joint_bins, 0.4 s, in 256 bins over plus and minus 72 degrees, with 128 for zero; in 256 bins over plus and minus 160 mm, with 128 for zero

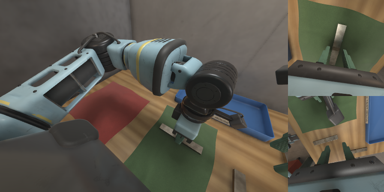R joints 153 35 -88 115 117 -96 -8, 422 -122 147, 1 0 -100, 100 -1 1, 40. L joints 137 22 -89 115 99 -90 4, 422 40 32, 1 0 -100, -100 -1 -1, 40. Torso joints 243. Base. Camera 229 50 347, 58 44 -69, 60 -80 0

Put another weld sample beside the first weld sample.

128 135 121 127 124 130 150 93 137 136 134 129 139 122 123 92 128 128 128 128
